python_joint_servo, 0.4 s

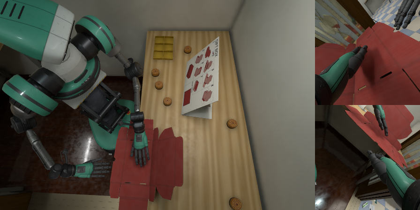R joints -31 24 28 116 74 -61 -62, 314 -344 718, 11 9 -99, 77 62 15, 28, tips 55 104 75, 26 140 101, 5 153 102, -18 145 97, -40 123 85. L joints 34 11 -50 93 27 -54 -8, 494 -99 776, 19 -9 -98, -53 83 -18, 30, tips 55 -104 74, 27 -143 97, 4 -153 102, -18 -145 98, -40 -122 85. Torso joints 240. Base. Camera 681 -152 1758, -24 32 -92, 83 55 -3
right.servo_j([-0.538, 0.413, 0.489, 2.016, 1.291, -1.069, -1.090])
right.gripper.move(0.028)
right.move_thumb(0.055, 0.104, 0.075)
right.move_index(0.026, 0.140, 0.101)
right.move_middle(0.005, 0.153, 0.102)
right.move_ring(-0.018, 0.145, 0.097)
right.move_little(-0.040, 0.123, 0.085)
left.servo_j([0.599, 0.199, -0.868, 1.628, 0.476, -0.948, -0.138])
left.gripper.move(0.030)
left.move_thumb(0.055, -0.104, 0.074)
left.move_index(0.027, -0.143, 0.097)
left.move_middle(0.004, -0.153, 0.102)
left.move_ring(-0.018, -0.145, 0.098)
left.move_little(-0.040, -0.122, 0.085)
torso.move(0.240)
base.move(0.000, 0.000, 0.000)

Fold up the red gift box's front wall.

right.servo_j([-0.484, 0.437, 0.451, 1.990, 1.269, -1.070, -1.063])
right.move_index(0.026, 0.143, 0.097)
right.move_little(-0.040, 0.122, 0.085)
left.servo_j([0.576, 0.189, -0.879, 1.614, 0.441, -0.925, -0.122])
left.gripper.move(0.029)
